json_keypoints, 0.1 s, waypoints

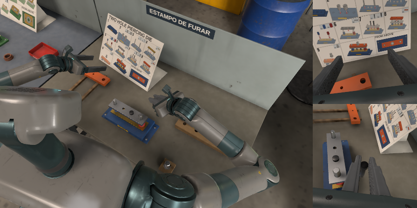R 519 -31 224, 42 66 -62, 84 -54 1, 17. L 647 332 206, 75 -34 -57, -42 -91 0, 100. Base. Camera -22 -252 1051, 52 20 -83, 34 -94 -1
{"right": {"points": [468.2, -110.1, 298.7, 503.6, -21.2, 224.0, 534.4, -40.9, 224.2]}, "left": {"points": [557.8, 373.0, 274.2, 622.2, 277.3, 205.8, 672.1, 386.1, 205.4]}, "base": [0.0, 0.0, 0.000]}

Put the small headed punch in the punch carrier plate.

{"right": {"points": [447.0, 29.1, 292.1, 476.5, 119.4, 217.5, 500.5, 107.7, 217.7]}, "left": {"points": [557.7, 373.6, 274.0, 622.1, 277.9, 205.6, 672.1, 386.7, 205.3]}, "base": [-0.2, 0.2, 0.001]}
